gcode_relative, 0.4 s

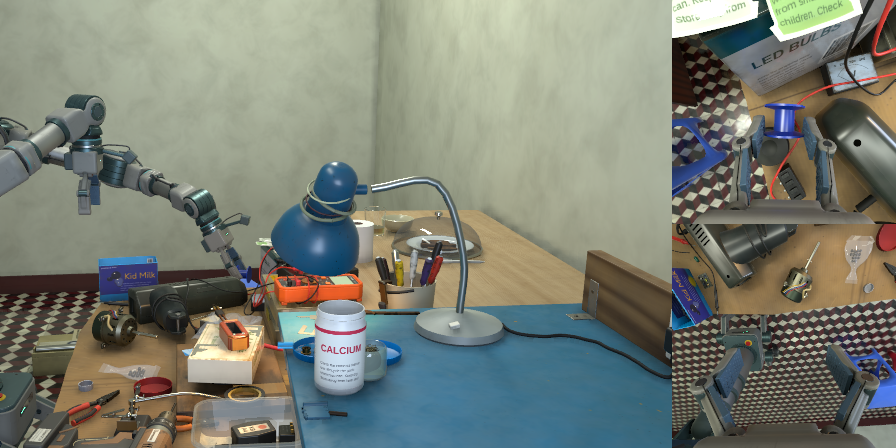R 421 -309 963, 0 0 -100, 0 -100 0, 96. L 744 16 718, 50 -14 -86, -27 -96 0, 46. Base. Camera 772 -2019 1323, 11 97 -22, 99 -11 2

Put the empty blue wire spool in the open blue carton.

T1 G91 G1 X0.0 Y0.4 Z-0.2
T2 G91 G1 X-35.1 Y11.0 Z57.7 A0.0 B0.0 C0.0 S40.4
